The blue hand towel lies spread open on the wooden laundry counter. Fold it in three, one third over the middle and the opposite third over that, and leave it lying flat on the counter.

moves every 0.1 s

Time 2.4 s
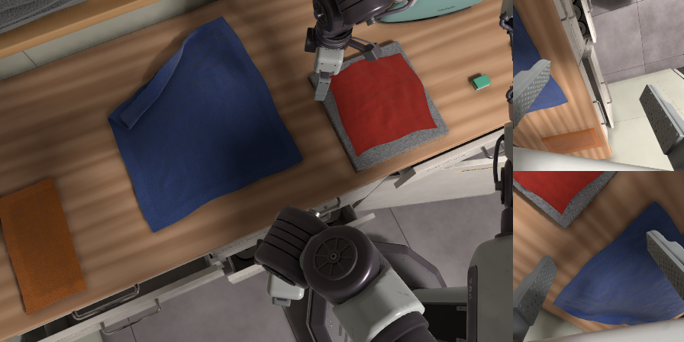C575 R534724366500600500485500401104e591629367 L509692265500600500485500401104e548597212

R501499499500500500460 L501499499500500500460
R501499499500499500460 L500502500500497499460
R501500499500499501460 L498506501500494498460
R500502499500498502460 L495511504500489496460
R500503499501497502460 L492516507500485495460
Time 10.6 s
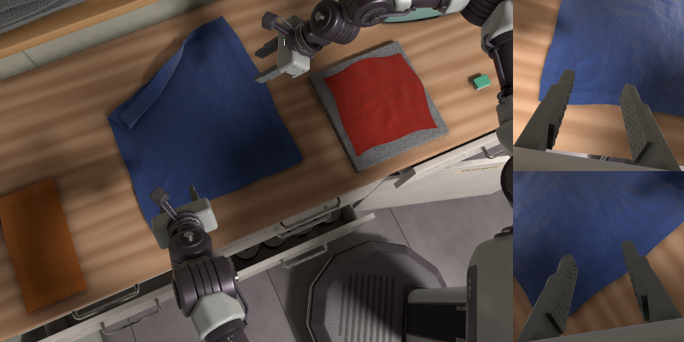C575 R500736375438579503505500600050e605675378 L458736305476574563594500535051e505665207

hold
Re496496501
hold
hold
R502502499 L501502498
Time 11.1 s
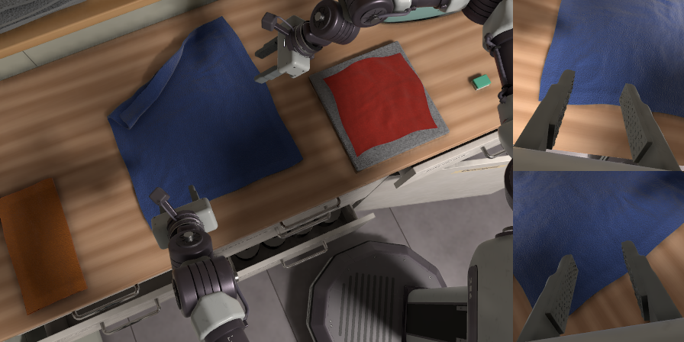C575 R500736375438579502504500600050e605673378 L458736305476574563594500535051e505665207

R501507499e497510500 L501507498e501510504
R501515499e497519500 L502515499e501519504
R501522498e497526500 L502523499e501526504
R501526499e497527500 L501526499e501528504
R501528499e497527500 L501529498e501529504
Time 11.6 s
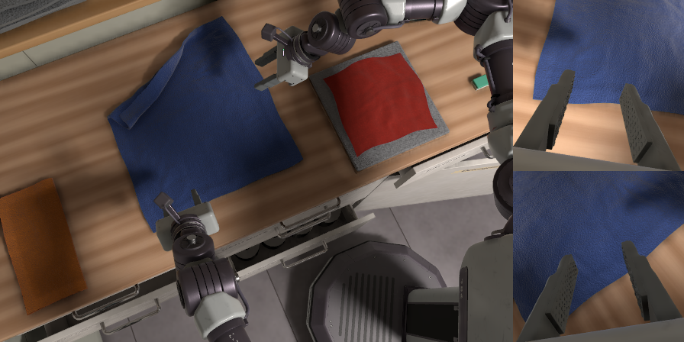C575 R500748375438579502504500600050e605682378 L458747305476574563594500535051e505674207

R501525499e497526500 L501525498e501527504
R501522498e497525500 L501523498e501526504
R502522498e497525500 L502522498e501526504
R501521499e497525500 L502521499e501525504
R501516499e497524500 L501517499e501522504
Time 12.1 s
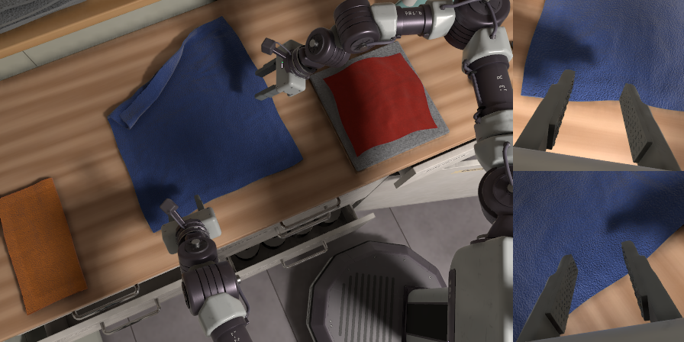C575 R500760375438579502504500600050e605695378 L458760305476574563594500535051e505687207

R501509499e497517500 L501509499e500514502
hold
hold
hold
hold
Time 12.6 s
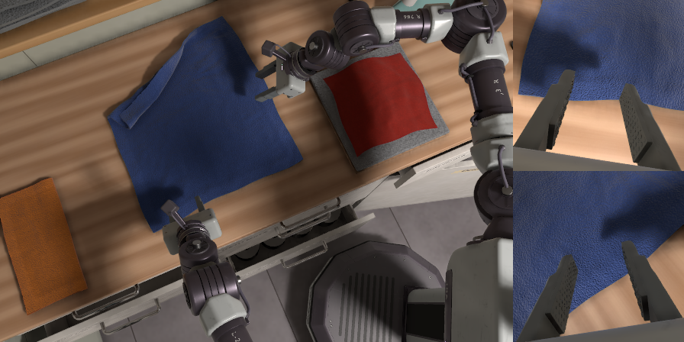C575 R500761375438579502504500600050e606699378 L458761305476574563594500535051e505690206

hold
R498503499 L500504502
R494509499 L498510507500499499500
R491514499 L496515510
R490515499501501500500 L496516511
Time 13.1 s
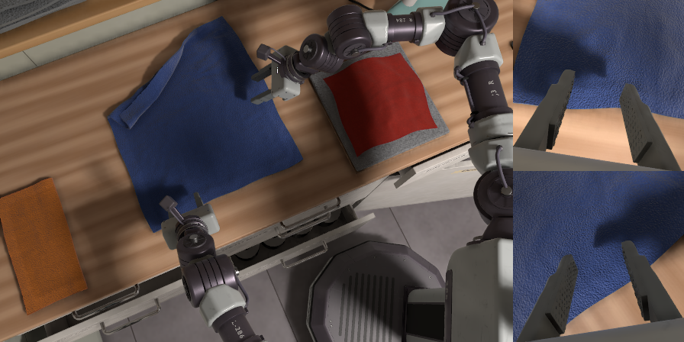C575 R497766375438579502504500600050e603701378 L457766308477575562593499536051e506693211

R490513499 L496514509
R492511498 L498512508
R494509498 L498509507
R495507499 L499507505
R496505499 L499505503
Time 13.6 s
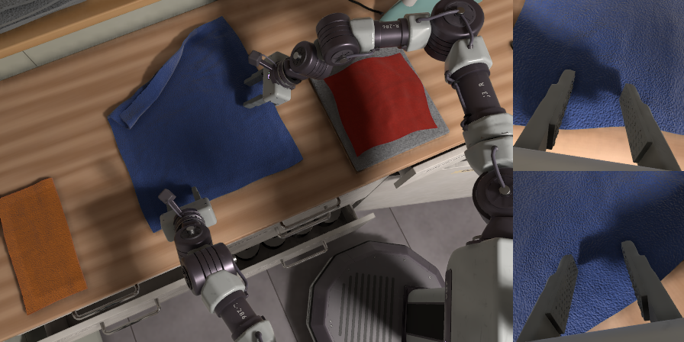C575 R493772375438579503505500600050e598704377 L455772313477575562593499536051e509699219

R498503499 L500503502
R499501498 L501502501
R500501499
R500501499 L502500500
R499501499 L501501500
